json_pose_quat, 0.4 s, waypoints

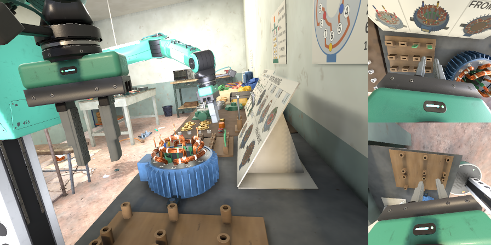R 569 -342 1033, 1 0 -100, -96 -26 -1, 32. L 672 184 941, 14 -3 -99, -12 -99 1, 21. Base. Camera 749 -570 1122, -25 94 -23, 97 22 -13
{"right": {"position": [0.569, -0.342, 1.033], "rotation": [0.003, -0.795, 0.607, -0.003], "gripper": 0.032}, "left": {"position": [0.672, 0.184, 0.941], "rotation": [0.011, 0.996, -0.058, 0.069], "gripper": 0.021}, "base": [0.000, 0.000, 0.000]}

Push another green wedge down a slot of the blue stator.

{"left": {"position": [0.689, 0.235, 0.904], "rotation": [0.006, 0.997, -0.005, 0.072]}}
